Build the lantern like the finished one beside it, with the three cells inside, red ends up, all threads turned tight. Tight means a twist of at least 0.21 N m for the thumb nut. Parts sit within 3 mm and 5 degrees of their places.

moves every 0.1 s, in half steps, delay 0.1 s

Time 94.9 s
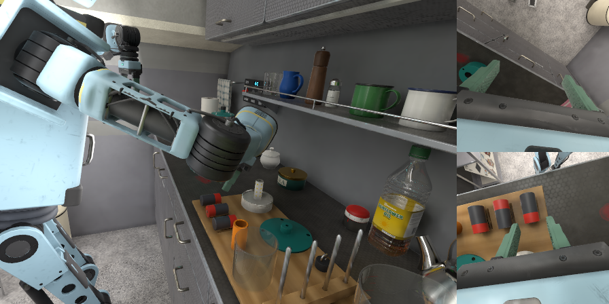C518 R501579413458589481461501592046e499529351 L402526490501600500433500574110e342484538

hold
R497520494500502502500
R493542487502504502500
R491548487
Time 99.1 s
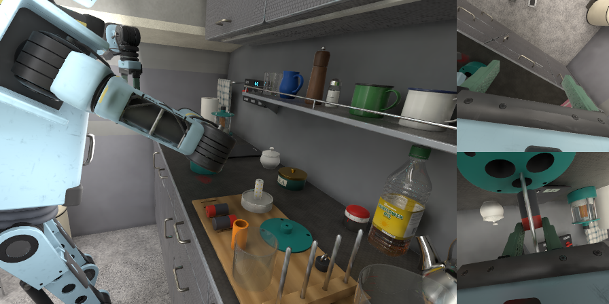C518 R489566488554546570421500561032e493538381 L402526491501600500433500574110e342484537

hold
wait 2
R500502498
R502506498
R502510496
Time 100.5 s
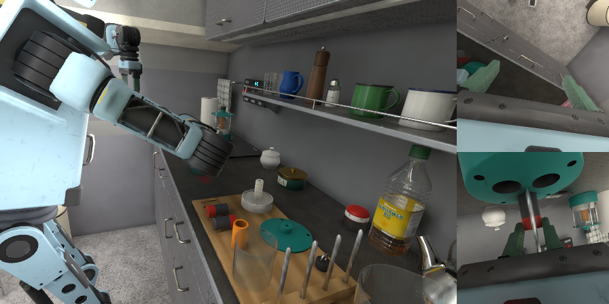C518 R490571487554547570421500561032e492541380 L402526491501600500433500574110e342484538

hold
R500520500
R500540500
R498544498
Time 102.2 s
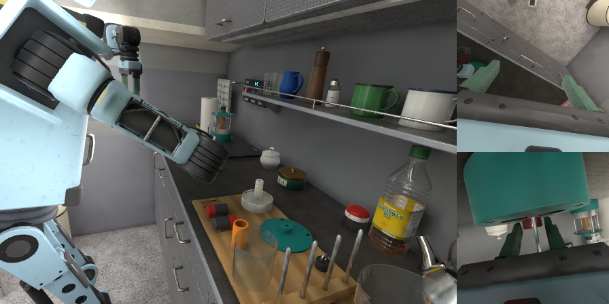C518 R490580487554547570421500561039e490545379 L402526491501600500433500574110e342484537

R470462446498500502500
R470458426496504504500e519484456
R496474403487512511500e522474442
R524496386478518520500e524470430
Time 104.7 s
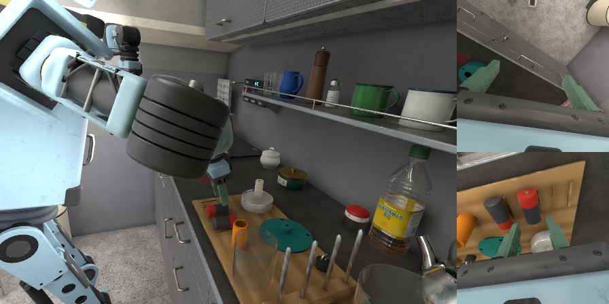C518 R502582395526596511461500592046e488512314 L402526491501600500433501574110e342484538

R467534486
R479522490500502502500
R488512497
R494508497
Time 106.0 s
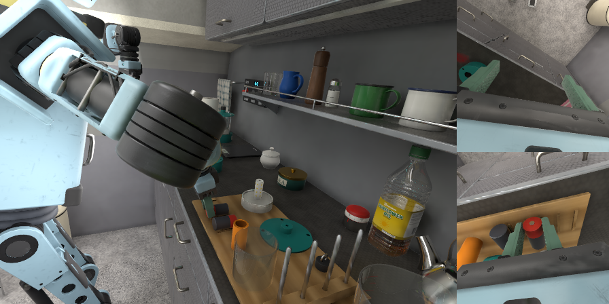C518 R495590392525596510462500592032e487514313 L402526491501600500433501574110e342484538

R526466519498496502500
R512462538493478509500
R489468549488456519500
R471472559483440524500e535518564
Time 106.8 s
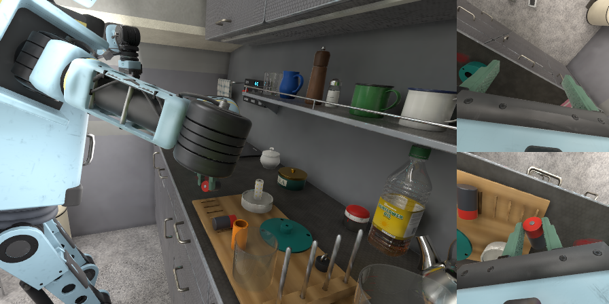C518 R489579411498600496416501554032e497519333 L402526491501600500433500574110e342484538

R465474559466430512500
R465474559465430508500e516476645
R467474559464430502500e512438648
R473470559464430496500e498416651
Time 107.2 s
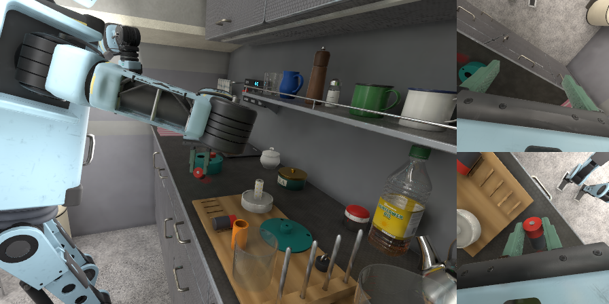C518 R482573423499595469400500505032e502521362 L403526491501600500433500574110e342484538

R473472561464432494500e480412651
R477472564467432490500e458404646
R479474562469430485500e438402640
R485474565472430481500e419404630
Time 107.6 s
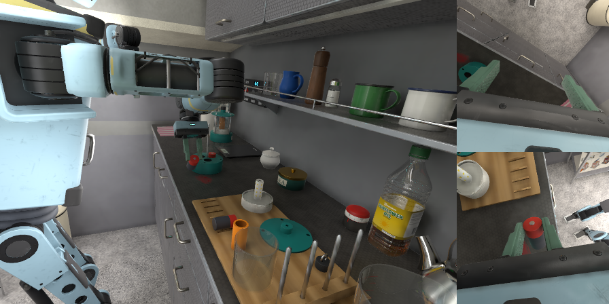C518 R476567437525584451411500455032e498502395 L402526491501600500433500574110e342484538

R489478565472430477500e415434612
R492478570477430473500e416456591
R494482574479430472500e411462581
R499484586483430468500e414472569
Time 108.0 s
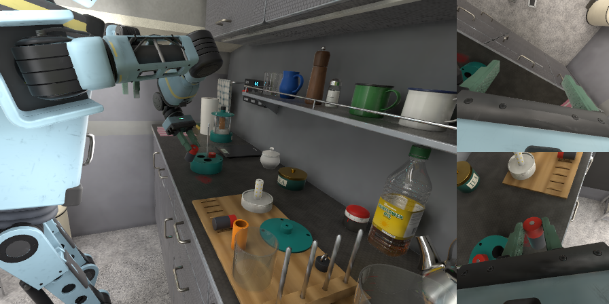C518 R474563451563566459445500416032e481487419 L402526491501600500433500574110e342484538

R504490595490430467500e432498553
R510500598494428465500
R514502596498430466500e463516528
R511506584501436468500e493534511
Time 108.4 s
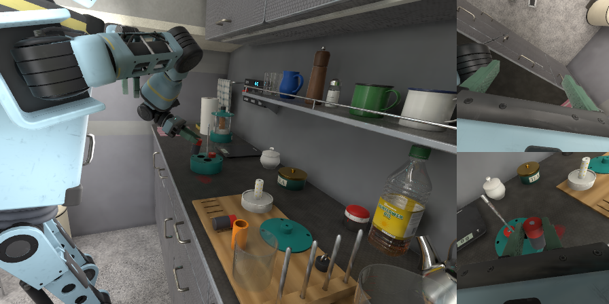C518 R476561471590544495494500400032e465484432 L402526491501600500433500574110e342484538

R509510569503444472500e516546498
R505516545504464482500e523550492
R502526522503484494500e521550492
R501522508e517538494
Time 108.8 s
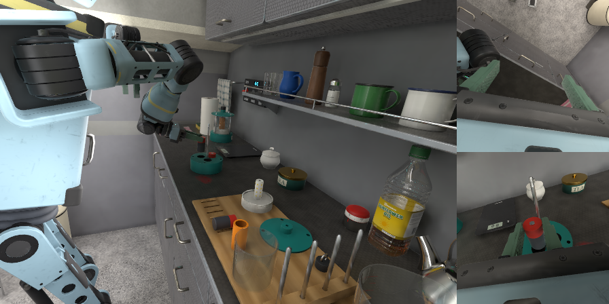C518 R478564484592528526527499404032e465492433 L402526491501600500433500574110e342484537

R502510502502500500500e511522493
Re506510497
hold
hold
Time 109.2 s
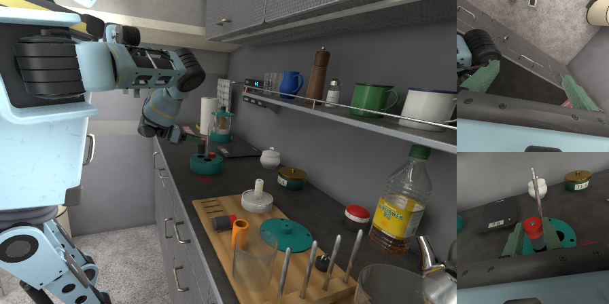C518 R478566485592528527528500404032e468498432 L402526491501600500433501574110e342484537

hold
R500500500
R500506500
R502510500
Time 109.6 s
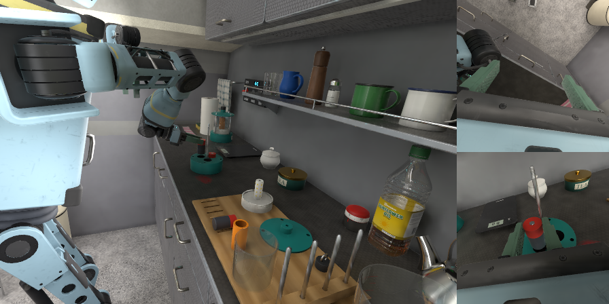C518 R478566485592528527528500404032e468498432 L402526491501600500433501574110e342484538

R500510500
R500510500
R500512500
R500512500
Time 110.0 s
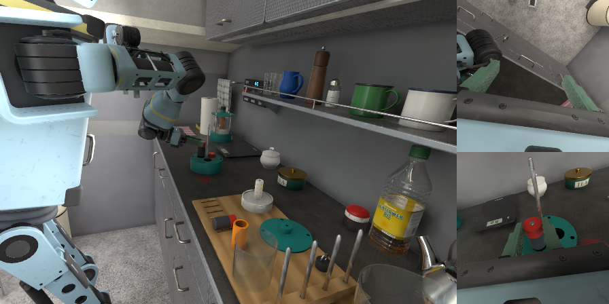C518 R478568485592528527528500404032e467500432 L402526491501600500433500574110e342484538

R500510500
hold
hold
R498520500e502526496
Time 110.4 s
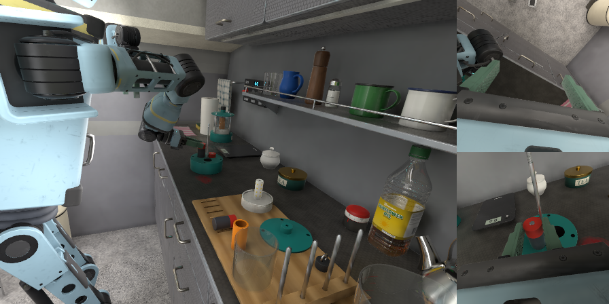C518 R478570485592528527528500404032e467501432 L402526491501600500433500574110e342484538

R498540500e505548492
R500544500e500548496
R500534500
R498520500
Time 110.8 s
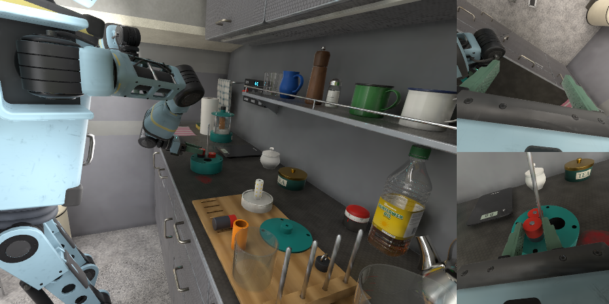C518 R478577485592528526528500404032e467509431 L403526491501600500433500574110e342484538

R498510500e503516494
Re507512495
hold
hold
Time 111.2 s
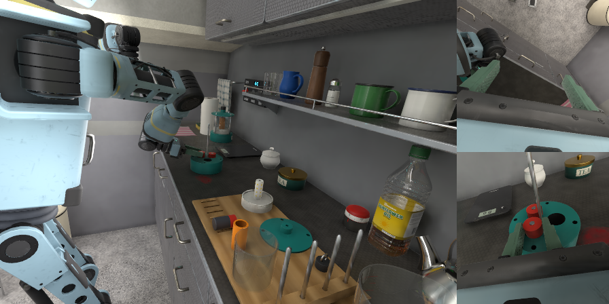C518 R478579485592528527528500404032e468512431 L402526491501600500433500574110e342484538

hold
R500498500500500500510
R500500500500500500507
hold
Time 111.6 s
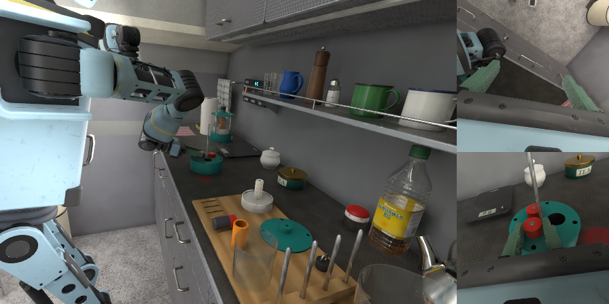C518 R478579485592528527528500404040e468512431 L402526491501600500433500574110e342484538

hold
R498498500
R483486494
R470472483500504500507
R479474455500524504500
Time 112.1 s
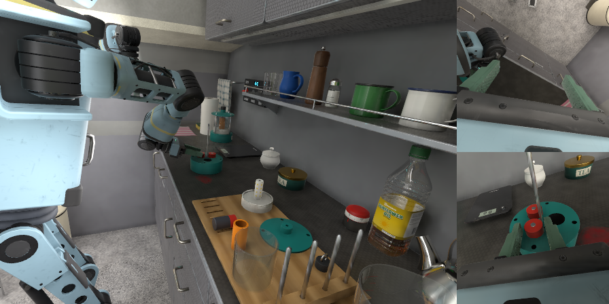C518 R477578484592528526528500404039e468512431 L402526491501600500433500574110e342484538

R500482426499546510500e511498491
R523494404498564514500e511480495
R534498393500574516500e513464495
R534502389502580516500e524468484
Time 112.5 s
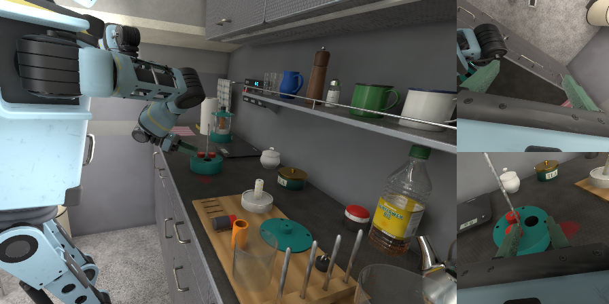C518 R475574470594534499499500400046e469509430 L402526491501600500433501574110e342484538

R532500389504580515500e537476472
R530502391506578515500e549482459
R528504392511580513500e562490444
R525502396513580511500e570500427
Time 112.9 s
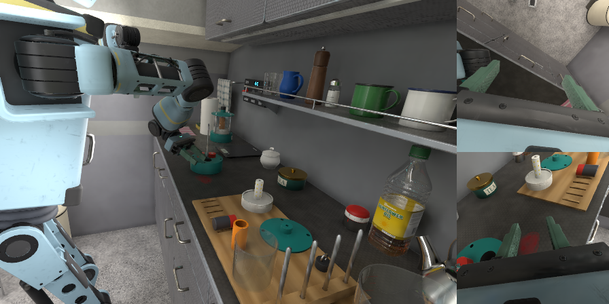C518 R482574447575545451445500416046e477504424 L402526491501600500433501574110e342484538

R523504396513580511500e574504413
R523502400513578509500
R521502402515578506500
R522502410516578504500
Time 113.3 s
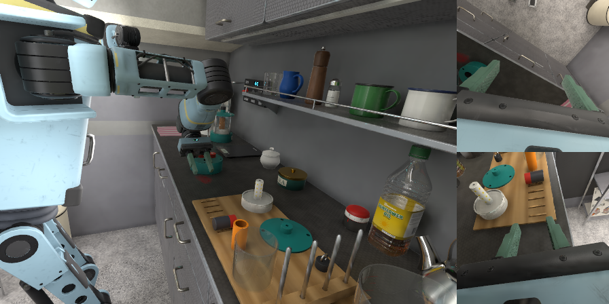C518 R487575425533556424408500460046e492504406 L402526491501600500433501574110e342484538

R523502416516576502500
R526502424516576500500e535492381
R530502431517578496500e525488380
R544502432515578494500e515490377
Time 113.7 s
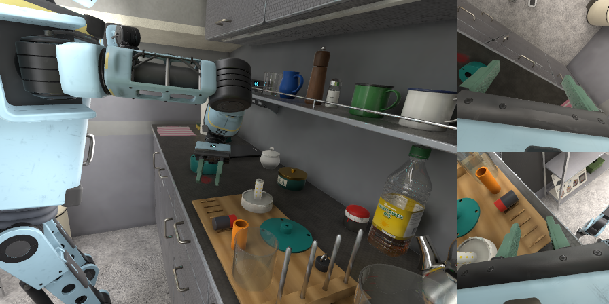C518 R492575407488566425401500516046e503503380 L402526491501600500433501574110e342484538

R556502430515576492500
R565500437513574489500
R570500447511576489500
R567504459509570487500
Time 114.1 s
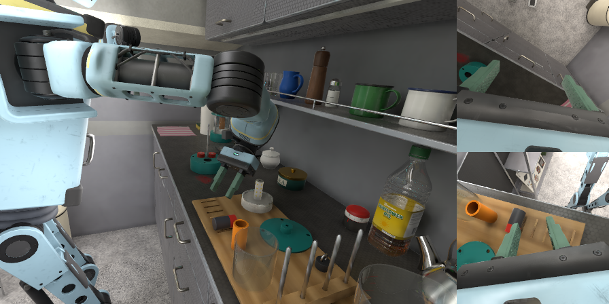C518 R503576392456575450426501567046e504502355 L402526491501600500433501574110e342484538

R556506468507560487500
R533514477505538492500
R511522487502514496500e497502490
R503518494
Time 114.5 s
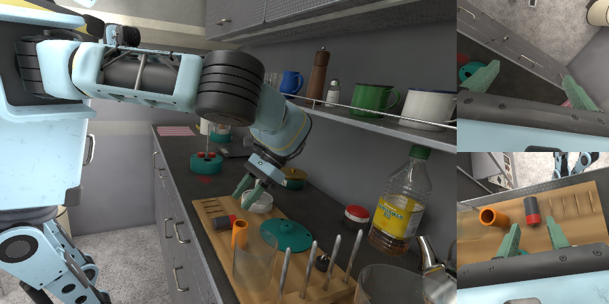C518 R514577385445581477462500592046e502503341 L402526491501600500433501574110e342484538

R502508498
hold
R500500500500500500500
hold
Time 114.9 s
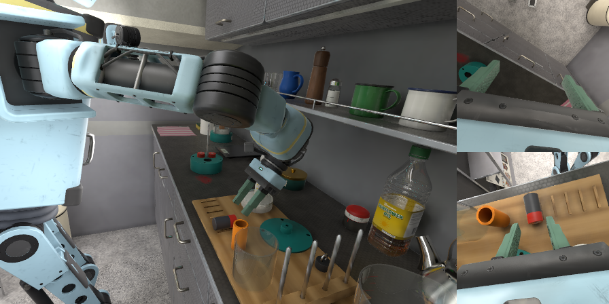C518 R514580384446581478463501593046e502503341 L402526491501600500433501574110e342484538

hold
R490524499
R484546496
R483550494
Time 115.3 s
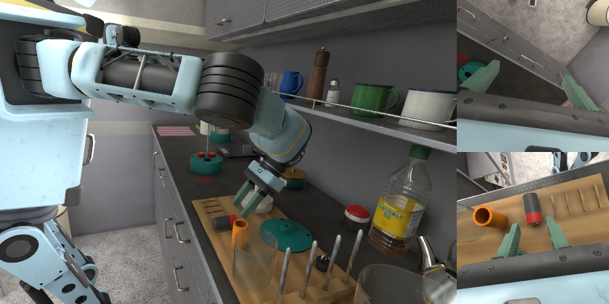C518 R513583384446581478463501593046e502504342 L402526491501600500433501574110e342484537

R486538496502498500500
R490524499
R496512500
hold
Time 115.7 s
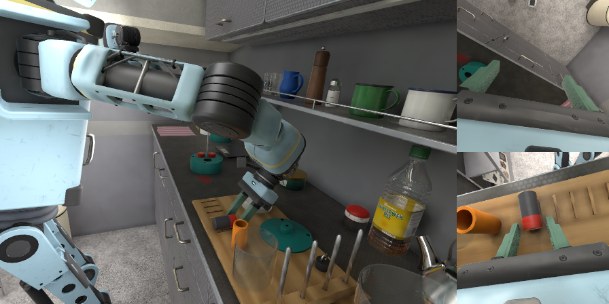C518 R511590383446581478462500592046e502507342 L402526491501600500433500574110e342484537

hold
R500500500500502500460
R500500500500502500460
R500500498500500500460
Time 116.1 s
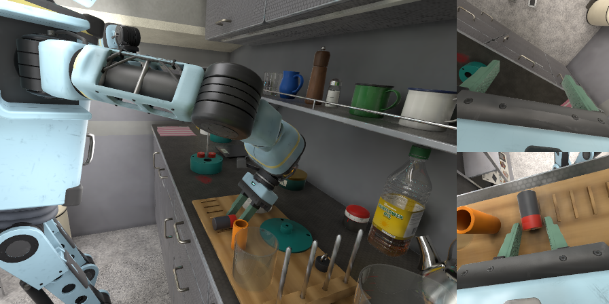C518 R511590383446581478463500593034e502507342 L402526491501600500433500574110e342484537

R500500500500500500490
R500500500500500500490
R500500500500500500490
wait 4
R500478504500498500500
R497458512502496496500
R492454539510480483500e501466494
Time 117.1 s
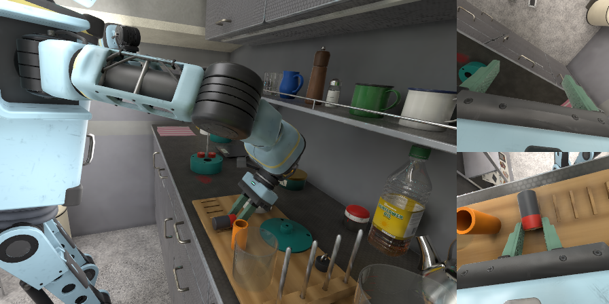C518 R511589384446581478462500593032e502507342 L402526491501600500433500574110e342484538

R487460567518464468500
R484460591525454458500
R481458601533452459500
R478460606538450462500
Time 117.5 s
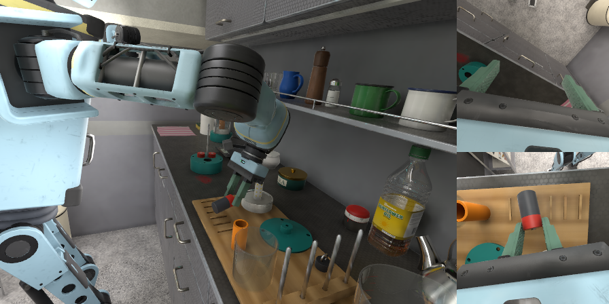C518 R508580396470593478442500581032e502500341 L402526491501600500433500574110e342484538

R478462608540450464500
R476464612544450469500e504482521
R474466612547450473500e502488518
R469470615549450477500e502498516
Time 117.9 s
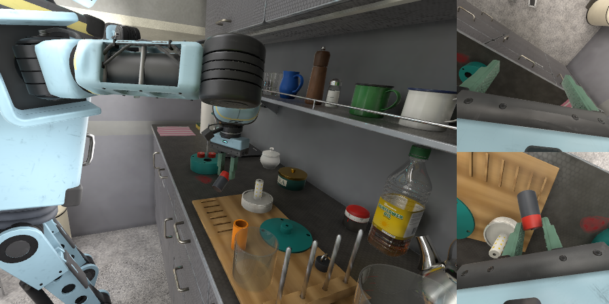C518 R504572420501600502416500554032e503496345 L402526491501600500433500574110e342484538

R467476617552450484500e504508519
R465482619554450488500
R463486617553450492500
R459484618557450496500
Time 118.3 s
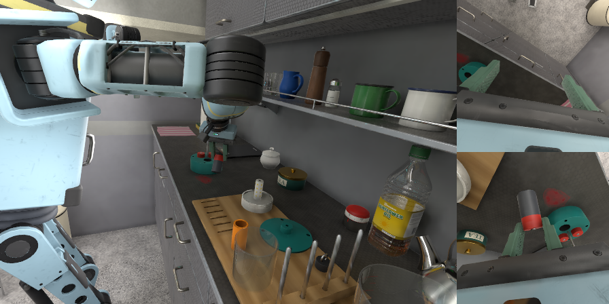C518 R497567445507591540402499520032e504497349 L402527491501600500433500574110e342484538

R460488612554452502500e502530534
R466492591546458505500
R474494572538466506500
R480504552527476507500e499548524
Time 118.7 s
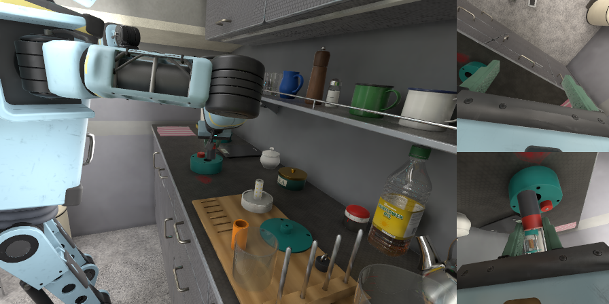C518 R488563468487570571401499483032e504503356 L402526491501600500433500574110e342484537

R490514533518488504500e498548516
R498522516e497532510
R501514506
hold
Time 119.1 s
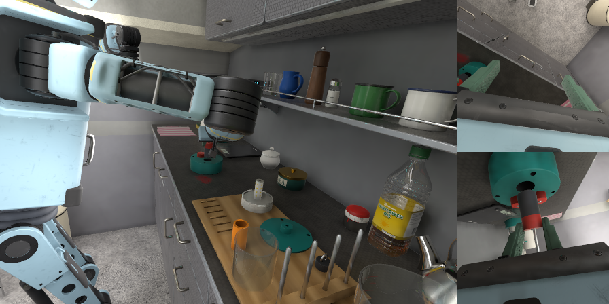C518 R485566476477559577404499472032e504512360 L403526491501600500433500574110e342484538

hold
hold
hold
R500502500
R498506502
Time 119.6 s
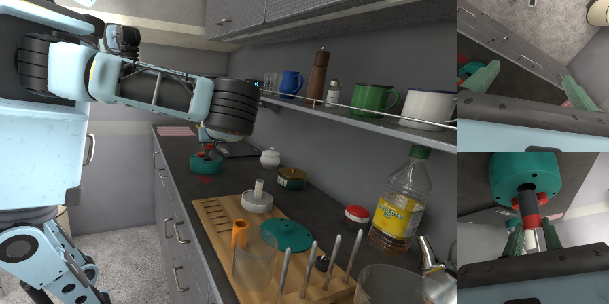C518 R485567476477559577404499472032e504512361 L402526491501600500433500574110e342484538

R496510504
R498510504
R500510502
R500510500
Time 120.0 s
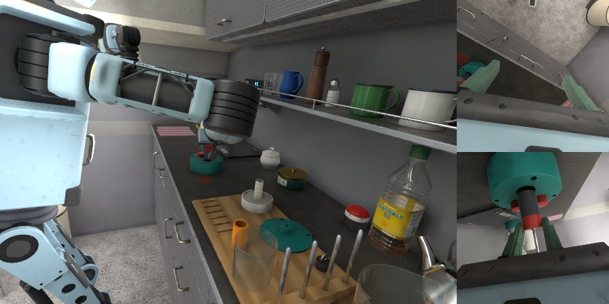C518 R485568477477559577404499472032e504513362 L402526491501600500433501574110e342484538

R500510500
R500510500
hold
hold
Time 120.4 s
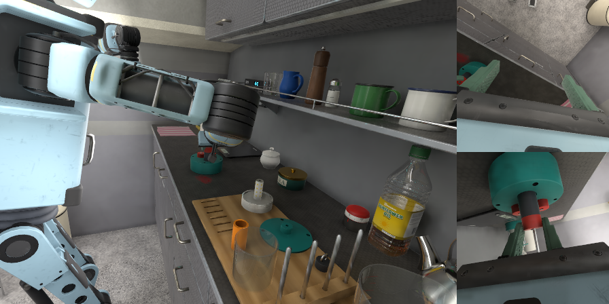C518 R485571477477559578404499472032e503514362 L402526491501600500433500574110e342484537

hold
R500520500
R500540500
R500544498
